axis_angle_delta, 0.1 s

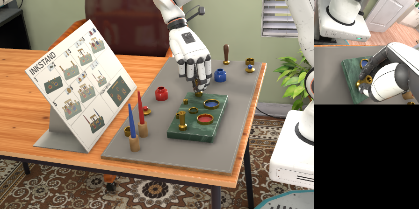R 470 -34 821, -1 0 -100, -76 65 1, 5, tips 21 52 177, 34 79 178, 9 78 178, -14 61 80, -31 60 72. Camera -6 1199 1513, 40 -77 -50, -91 -41 -8

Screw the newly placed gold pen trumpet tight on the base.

position: 0.0 0.1 0.0; rotation: 0.20 -0.88 0.44 0.5; gripper: 0.0; thumb: 0.0 0.5 -0.1; index: -0.1 -0.2 -0.1; middle: 0.0 -0.2 0.0; ring: -0.1 0.0 0.1; little: 0.1 0.0 0.0
